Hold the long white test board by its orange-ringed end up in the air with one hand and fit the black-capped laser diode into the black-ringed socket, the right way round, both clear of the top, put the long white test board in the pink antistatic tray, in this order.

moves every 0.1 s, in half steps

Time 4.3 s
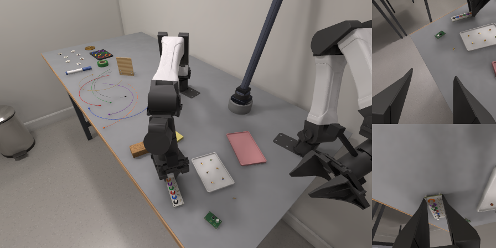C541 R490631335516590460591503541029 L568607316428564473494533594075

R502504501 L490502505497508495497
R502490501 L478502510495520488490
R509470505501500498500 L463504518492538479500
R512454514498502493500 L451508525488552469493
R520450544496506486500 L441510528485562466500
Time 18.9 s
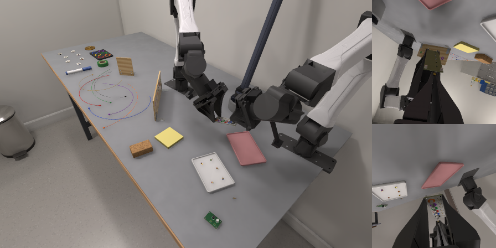C541 R530609382563563454565490575029 L536601371439545566435519427005

hold
R502486492492498498500 L509518499499498491500
R502482488490500497500 L511522497499496489500
R503476484489500496500 L516528495497496489500
R502468480487500496500 L520532496498496487500
R503464476483498495500 L522536496497494482500
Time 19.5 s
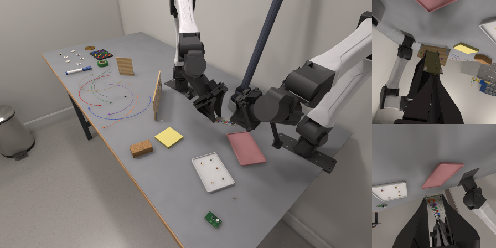C541 R530609382563563454565490575029 L536602371439545565435519426005

R504458472481498494500 L525538495498494480500
L525536495498494480500
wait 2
R503474484489500496500 L513522498499496489500
R500490494496500499500 L504508501499498496510
R499494498498500499500 L502506501499500498508
R499496498 L502504499498500499500
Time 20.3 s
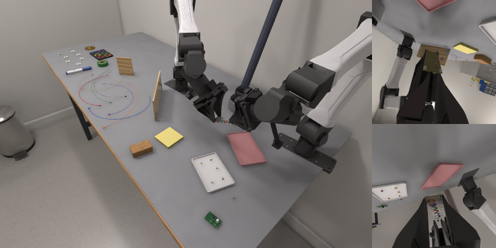C541 R530610383563563455565490576029 L536602372439545566435519427013

hold
hold
R498498499 L499498502
L498492501
L496488501
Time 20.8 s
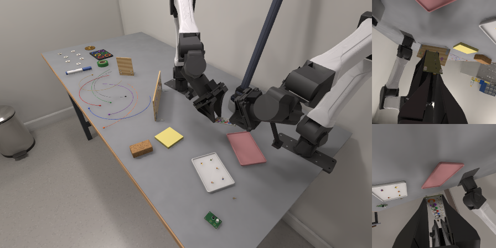C541 R530610382563563454565490576029 L536601372439545565435519427013

L494486500
hold
hold
hold
L500500500501500498497
